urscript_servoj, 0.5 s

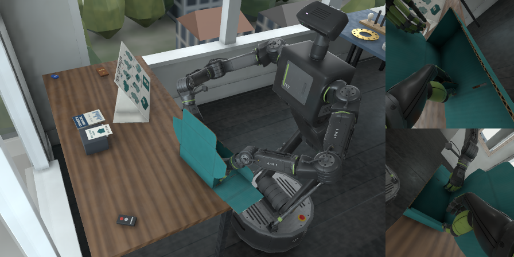R joints 58 33 -50 80 89 -79 -63, 532 -127 130, 14 2 -99, -9 100 1, 30, tips 15 24 125, 21 69 125, 4 69 125, -12 70 121, -27 72 109. L joints 71 39 -97 95 60 -35 -3, 510 90 20, 21 10 -97, -40 92 1, 0, tips 15 -41 124, 23 -53 125, 3 -52 125, -12 -51 121, -27 -50 109. Torso joints 440. Base. Camera 1064 841 1134, -36 -66 -66, -89 45 3
servoj([1.0130, 0.5775, -0.8733, 1.4036, 1.5500, -1.3791, -1.1000]) # right
rq_move(175) # right
set_thumb([0.015, 0.024, 0.125]) # right
set_index([0.021, 0.069, 0.125]) # right
set_middle([0.004, 0.069, 0.125]) # right
set_ring([-0.012, 0.070, 0.121]) # right
set_little([-0.027, 0.072, 0.109]) # right
servoj([1.2306, 0.6781, -1.6956, 1.6631, 1.0520, -0.6148, -0.0557]) # left
rq_move(255) # left
set_thumb([0.015, -0.041, 0.124]) # left
set_index([0.023, -0.053, 0.125]) # left
set_middle([0.003, -0.052, 0.125]) # left
set_ring([-0.012, -0.051, 0.121]) # left
set_little([-0.027, -0.050, 0.109]) # left
set_torso([0.440])
set_base([0.000, 0.000, 0.0000])

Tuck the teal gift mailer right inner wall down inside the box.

servoj([0.9650, 0.4347, -0.9467, 1.3990, 1.4190, -1.2792, -0.9010]) # right
rq_move(56) # right
set_thumb([0.015, 0.001, 0.125]) # right
set_index([0.021, 0.092, 0.125]) # right
set_middle([0.004, 0.092, 0.126]) # right
set_ring([-0.012, 0.092, 0.121]) # right
set_little([-0.027, 0.092, 0.108]) # right
servoj([1.2269, 0.6787, -1.6973, 1.6588, 1.0515, -0.6123, -0.0569]) # left
set_thumb([0.019, -0.071, 0.109]) # left
set_index([0.019, -0.042, 0.120]) # left
set_middle([0.004, -0.043, 0.121]) # left
set_ring([-0.011, -0.047, 0.119]) # left
set_little([-0.026, -0.051, 0.109]) # left
